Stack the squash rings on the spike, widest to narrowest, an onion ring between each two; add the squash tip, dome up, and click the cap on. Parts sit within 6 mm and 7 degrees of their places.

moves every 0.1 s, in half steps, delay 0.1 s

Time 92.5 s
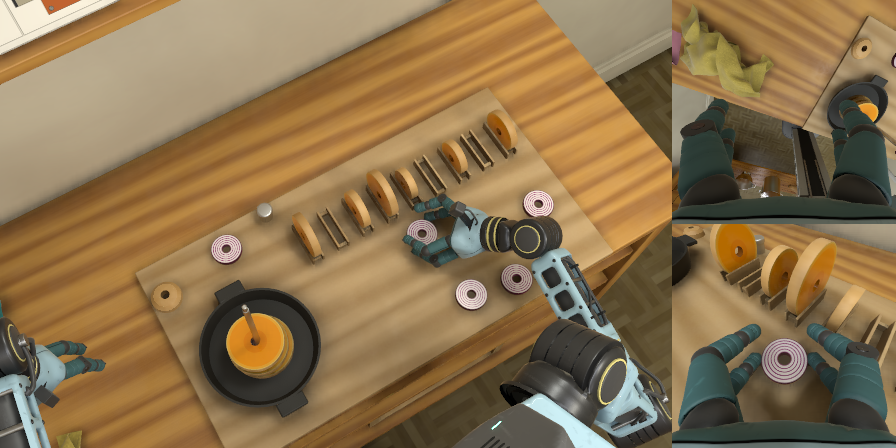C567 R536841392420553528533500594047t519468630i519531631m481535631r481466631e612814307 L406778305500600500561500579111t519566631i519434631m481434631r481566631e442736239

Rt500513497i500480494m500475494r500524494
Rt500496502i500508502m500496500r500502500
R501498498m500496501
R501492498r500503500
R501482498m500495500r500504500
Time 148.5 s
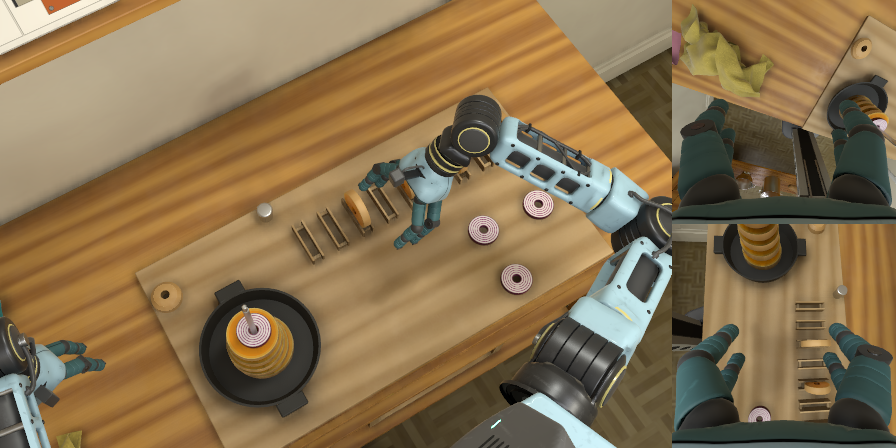C567 R523801386450584478450493586094t519445631i519555631m481555631r481445631e615778364 L406778305500600500561500579111t519566631i519434631m481434631r481566631e442736239

R609520604527504468500
R607526602526504467500
R607530602526504467500
R605534602526504467500
R603538601524504468500
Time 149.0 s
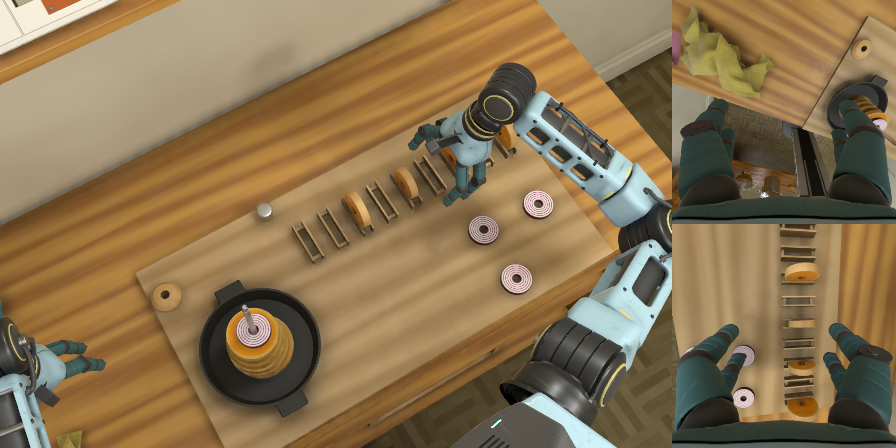C567 R544807407468594495450488586094t519445631i519555631m481555631r481445631e618777362 L406778305500600500561500579111t519566631i519434631m481434631r481566631e442736239

R601542600525504471500
R600544599522504474500e505482504
R594546591519504477500e503480505
R587544583518504479500
R575540569516502482500
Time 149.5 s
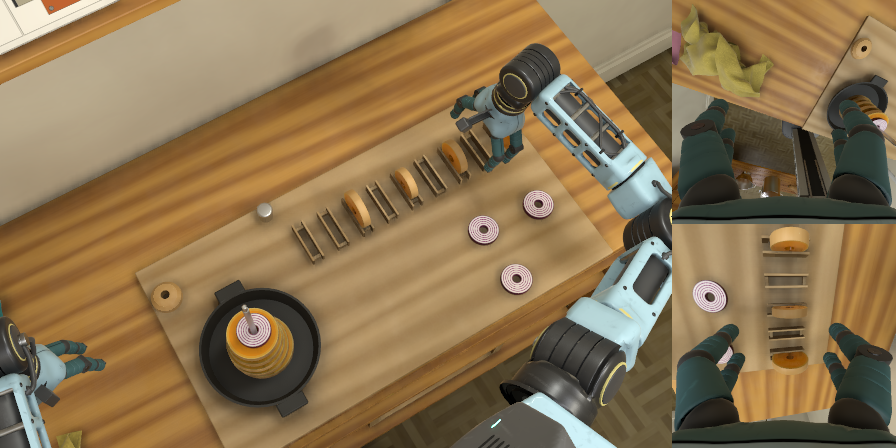C567 R563815427484598508450484585094t519445631i519555631m481555631r481445631e619775362 L406778305500600500561500579111t519566631i519434631m481434631r481566631e442736239

R563534556512502486500
R543524536
hold
R510504506
hold
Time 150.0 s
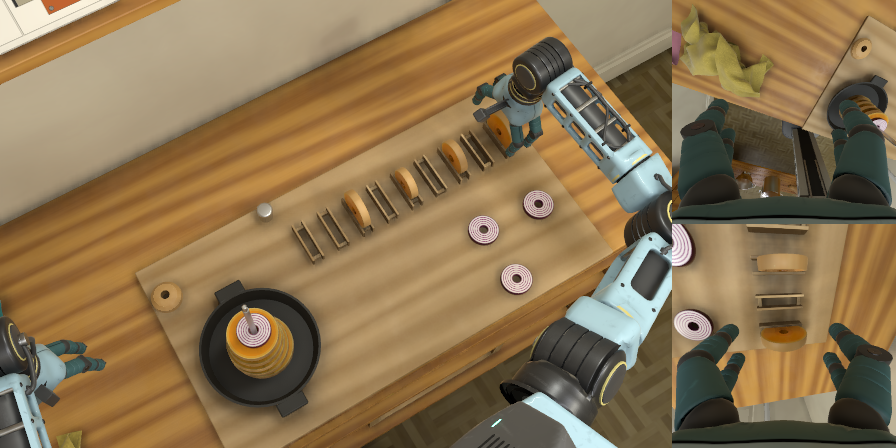C567 R572821436490599514449483584094t519445631i519555631m481555631r481445631e618772363 L406778305500600500561500579111t519566631i519434631m481434631r481566631e442736239

hold
R503498497501500498500
hold
R501498496
R500500497t500501500i500499500m500499500r500501500
R498512499
R499526502
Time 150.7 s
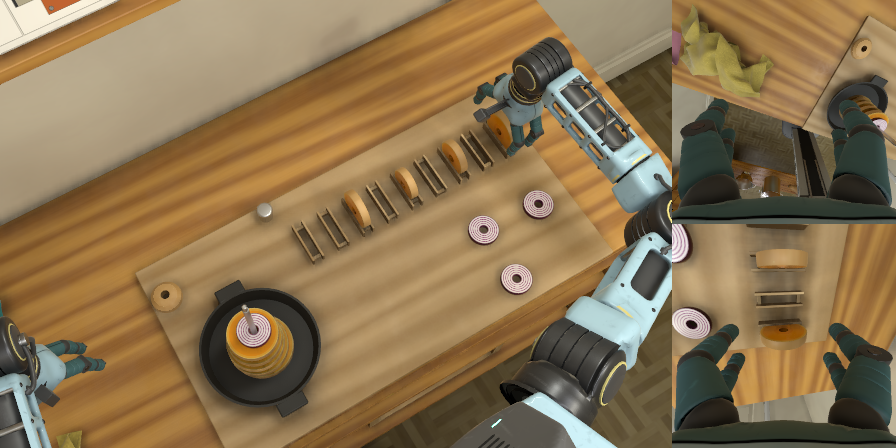C567 R573821437491599515449483584094t519445631i519555631m481555631r481445631e618772363 L406778305500600500561500579111t519566631i519434631m481434631r481566631e442736239

R497544503
R498558506502500501500
R498562506
R496558505
R497546503
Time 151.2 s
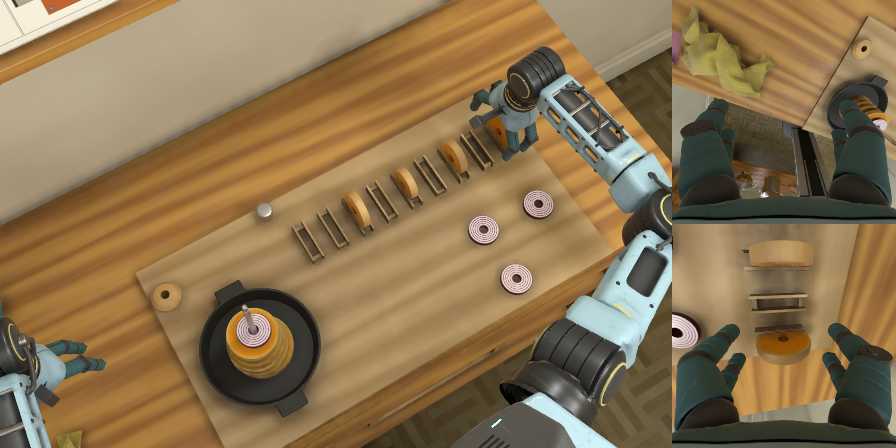C567 R572830438491599515449483584092t519446631i519554631m481554631r481446631e617772364 L406778305500600500561500579111t519566631i519434631m481434631r481566631e442736239

R499530502e492496506
R500516500e495492506
R500506497
hold
hold
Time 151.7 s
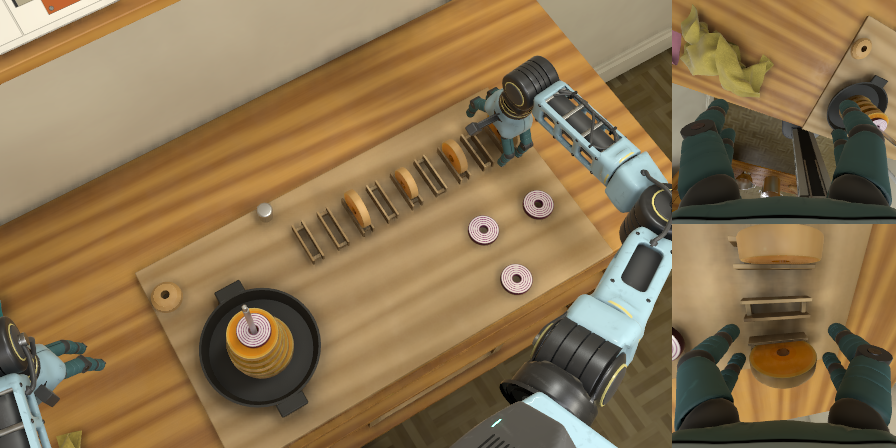C567 R571836439491598515449483584092t519446631i519554631m481554631r481446631e616772365 L406778305500600500561500579111t519566631i519434631m481434631r481566631e442736239

hold
hold
hold
R501498493
hold
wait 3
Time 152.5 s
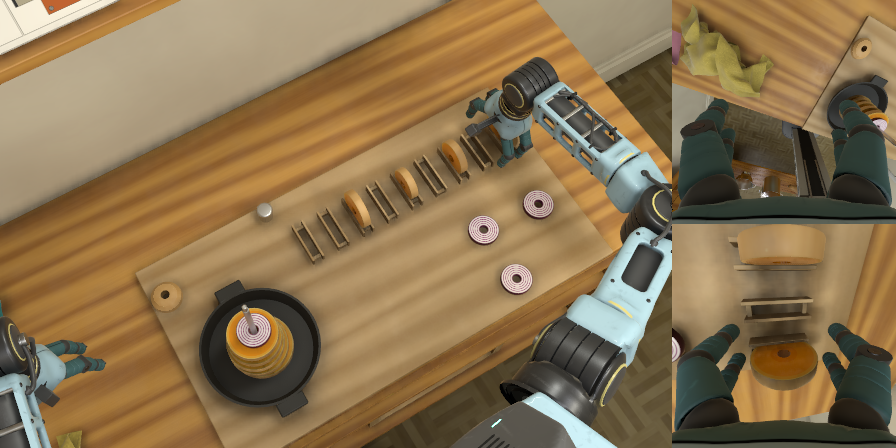C567 R571837439491598515449482584092t519446631i519554631m481554631r481446631e616772365 L406778305500600500561500579111t519566631i519434631m481434631r481566631e442736239

R501496496t500513500i500489500m500489500r500511500
hold
Ri500489500m500489500r500511500
Ri500496500m500496500r500504500
Ri500499500m500499500r500501500
R501496496t500504500i500495500m500493500r500507500
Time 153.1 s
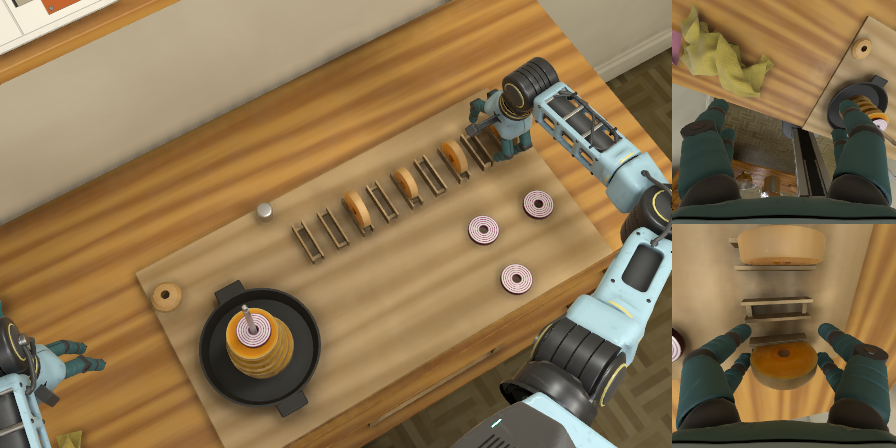C567 R571837439491598515449482584069t519459631i519543631m481545631r481455631e616772365 L406778305500600500561500579111t519566631i519434631m481434631r481566631e442736239

Rt500509500i500487500m500485500r500514500
Rt500513499i500481498m500479498r500521498
Rt500497500i500502500m500497500r500504500
R501494496i500508500
R501484496m500497500r500504500
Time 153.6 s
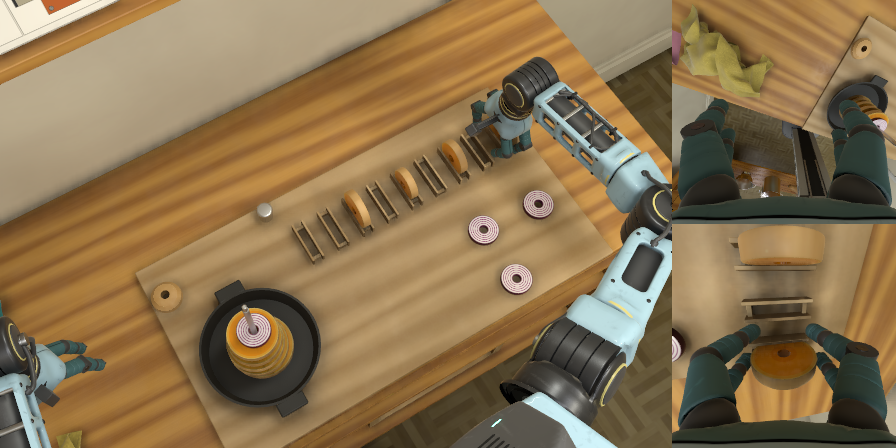C567 R571836439491598515449482584052t519465631i519533631m481544631r481456631e616772365 L406778305500600500561500579111t519566631i519434631m481434631r481566631e442736239

R501472496t500496500m500495500r500505500
R501454496r500506500
R501440493m500494500
R490430484497500503500m500493499r500507499
R478424471495500506500r500508499
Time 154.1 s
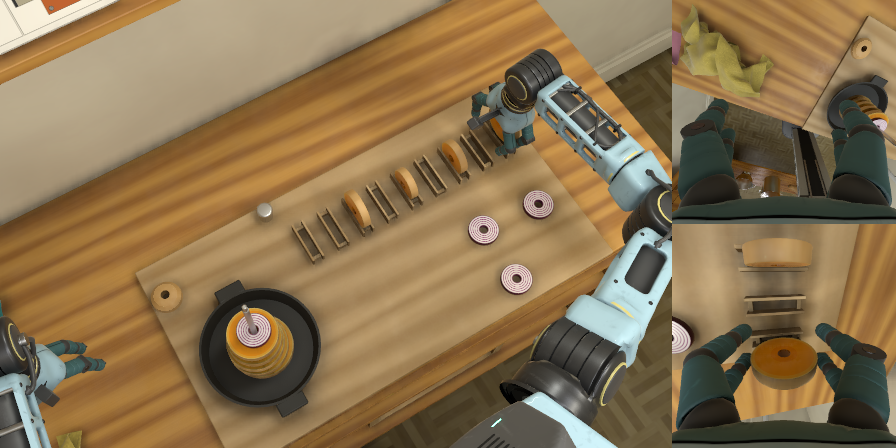C567 R571829439491598515449482584066t519459631i519541631m481544631r481456631e617771365 L406778305500600500561500579111t519566631i519434631m481434631r481566631e442736239

R463422458491500511500m500492499
R449420446489498517500r500509500
R437420433485498521500m500491500
R426420424482496524500m500491500r500510500
R418422414478496529500m500490500
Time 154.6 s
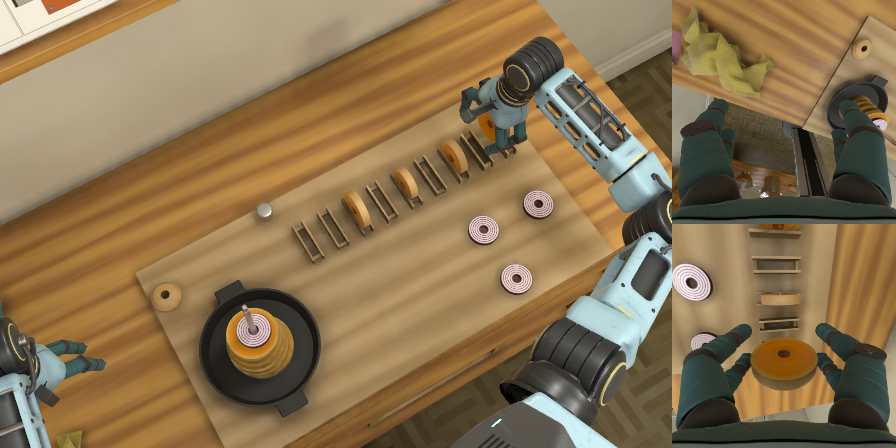C567 R562815430482598509451483585066t519459631i519541631m481544630r481456631e618772364 L406778305500600500561500579111t519566631i519434631m481434631r481566631e442736239

R414424410476496532500r500511500e495502503
R409428406474496536500m500489500e495502503
R406430404473494538500
R403434401471494541500m500488501r500512500
R404436400469494542500m500487501
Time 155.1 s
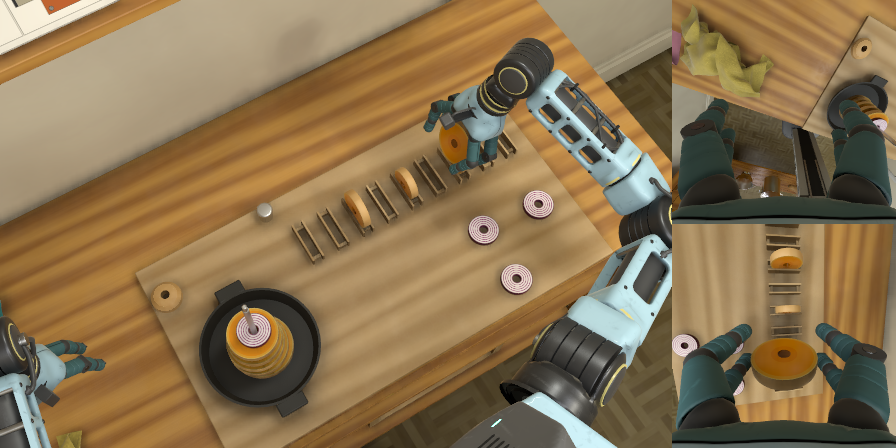C567 R545800412461592493452486586066t519459631i519541631m481544630r481457631e617774364 L406778305500600500561500579111t519566631i519434631m481434631r481566631e442736239

R401440400468494544500r500513500
R400442399468494544500
R400444399467494545500m500486499r500514500e486522501
R400446399467494545500e484526500
R400448396467494545500r500514500e483530499
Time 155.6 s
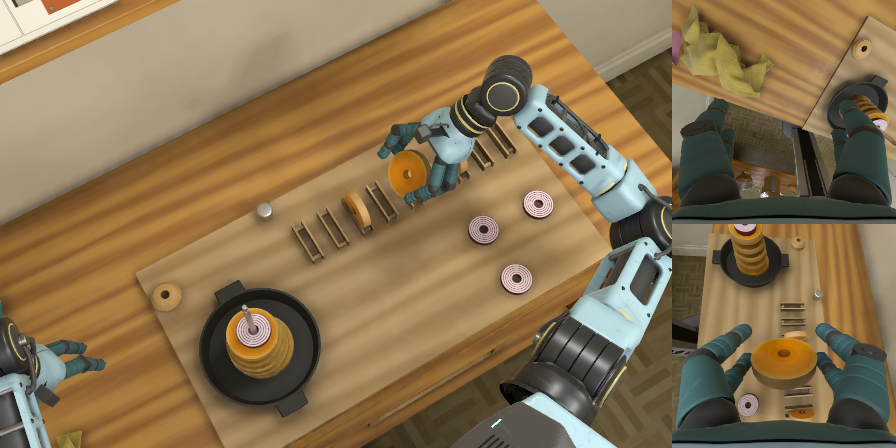C567 R525789393438575474452490587066t519459631i519541631m481543632r481457631e615778364 L406778305500600500561500579111t519566631i519434631m481434631r481566631e442736239

R400450396468494546500m500485499r500515500e479536497
R398454395468494546500r500516500
R397456396468496546500
R395458395468496544500m500485499r500517499
R395460395469496542500m500484498
